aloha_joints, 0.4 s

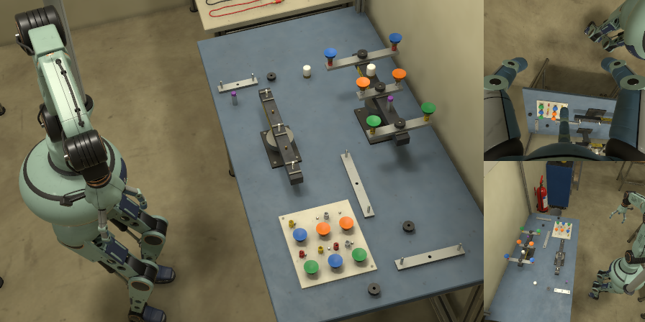R joints 58 3 103 6 70 -150, 227 -339 345, 0 0 -100, 0 100 0, 124, tips 0 -70 147, 60 35 147, -60 35 147. Torso joints 287. Base. Camera 760 -1134 1597, -15 61 -78, 99 13 -9
[1.012, 0.050, 1.806, 0.111, 1.219, -2.617, 0.87, 0.000, -0.070, 0.147, 0.060, 0.035, 0.147, -0.060, 0.035, 0.147, 0.287, 0.000, 0.000, 0.000]

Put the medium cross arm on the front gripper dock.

[0.802, -0.024, 1.857, 0.095, 1.223, -2.401, 0.67, 0.000, -0.060, 0.146, 0.044, 0.026, 0.146, -0.044, 0.026, 0.146, 0.287, 0.000, 0.000, 0.000]
